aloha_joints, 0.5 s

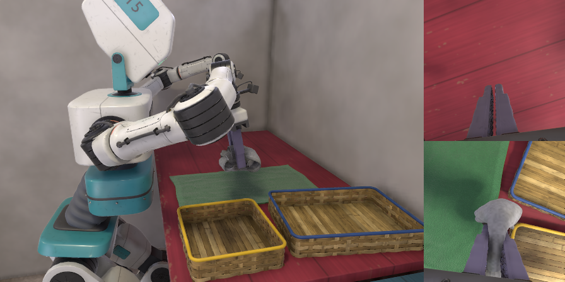R joints 119 44 -90 120 -73 92 -114, 394 -147 152, 21 4 -98, 18 -98 0, 16. L joints 123 65 -102 95 105 -106 23, 434 388 152, 0 0 -100, -12 -99 0, 5. Torso joints 201. Base. Camera 196 -957 474, 14 94 -30, 99 -14 0
[2.140, 1.141, -1.783, 1.655, 1.830, -1.856, 0.407, 0.04, 2.071, 0.771, -1.571, 2.087, -1.277, 1.605, -1.988, 0.13, 0.201, 0.000, 0.000, 0.000]

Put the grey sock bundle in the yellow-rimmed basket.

[2.140, 1.141, -1.783, 1.656, 1.829, -1.856, 0.407, 0.06, 2.098, 1.161, -1.569, 2.273, -1.276, 1.701, -2.098, 0.07, 0.201, 0.000, 0.000, 0.000]
